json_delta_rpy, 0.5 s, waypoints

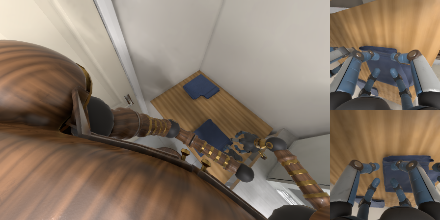R 486 -399 95, 18 20 -96, -28 95 15, 51, tips 0 -35 179, 36 0 179, 0 35 179, -36 0 179. L 347 -334 98, 41 0 -91, -89 -24 -40, 51, tips 0 35 179, 36 0 179, 0 -36 179, -36 0 179. Base. Camera 86 18 971, 40 21 -89, 46 -89 -1

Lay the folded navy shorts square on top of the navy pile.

{"right": {"position": {"x": 3.6, "y": 4.7, "z": -0.5}, "rotation": {"roll": -0.2, "pitch": 0.3, "yaw": 0.1}, "thumb": {"thumb_x": 0.0, "thumb_y": 0.4, "thumb_z": 0.0}, "index": {"index_x": -0.7, "index_y": 0.0, "index_z": -0.1}, "middle": {"middle_x": 0.0, "middle_y": -0.7, "middle_z": -0.1}, "ring": {"ring_x": 0.2, "ring_y": 0.0, "ring_z": 0.0}}, "left": {"position": {"x": 3.6, "y": 3.9, "z": -0.1}, "rotation": {"roll": -0.3, "pitch": 0.3, "yaw": 0.0}, "thumb": {"thumb_x": 0.0, "thumb_y": -0.4, "thumb_z": 0.0}, "index": {"index_x": -0.6, "index_y": 0.0, "index_z": -0.1}, "middle": {"middle_x": 0.0, "middle_y": 0.2, "middle_z": -0.1}, "ring": {"ring_x": 0.6, "ring_y": 0.0, "ring_z": -0.1}}, "base": {"forward": 23.3, "left": 41.8, "turn_left": 11.1}}
